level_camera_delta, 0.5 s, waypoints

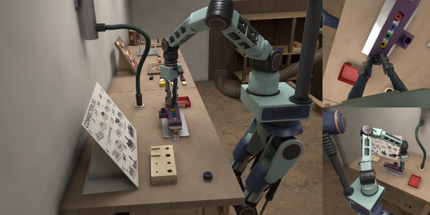R 27 542 1332, -1 100 1, -71 0 -71, 28. Base. Camera 1503, -2 40 92, 100 5 0

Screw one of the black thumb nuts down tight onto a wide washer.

R501500499499475500512 B500501500
